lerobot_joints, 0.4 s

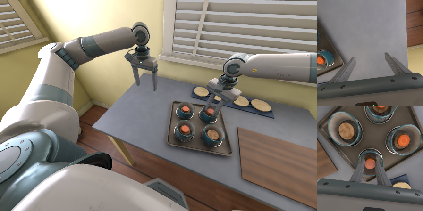R joints 107 20 -109 100 -76 75 -77, 587 -50 60, 0 0 -100, 47 88 0, 35. L joints 94 57 -80 112 97 -101 56, 544 329 127, 0 0 -100, 0 100 0, 103. Torso joints 638. Base. Camera 127 37 502, 61 31 -73, 45 -89 0
{"right_j1.pos": 106.8, "right_j2.pos": 20.1, "right_j3.pos": -109.1, "right_j4.pos": 99.8, "right_j5.pos": -76.4, "right_j6.pos": 74.8, "right_j7.pos": -76.6, "right_grip.pos": 28, "left_j1.pos": 94.3, "left_j2.pos": 57.4, "left_j3.pos": -80.3, "left_j4.pos": 112.4, "left_j5.pos": 97.0, "left_j6.pos": -101.0, "left_j7.pos": 55.9, "left_grip.pos": 80, "t1.pos": 637.8, "forward.pos": 0.0, "left.pos": 0.0, "turn_left.pos": 0.0}

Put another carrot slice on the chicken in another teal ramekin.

{"right_j1.pos": 105.9, "right_j2.pos": 20.1, "right_j3.pos": -109.5, "right_j4.pos": 100.1, "right_j5.pos": -77.5, "right_j6.pos": 74.0, "right_j7.pos": -76.1, "right_grip.pos": 26, "left_j1.pos": 94.3, "left_j2.pos": 57.4, "left_j3.pos": -80.3, "left_j4.pos": 112.4, "left_j5.pos": 97.1, "left_j6.pos": -101.0, "left_j7.pos": 55.9, "left_grip.pos": 80, "t1.pos": 637.8, "forward.pos": 0.0, "left.pos": 0.0, "turn_left.pos": 0.0}
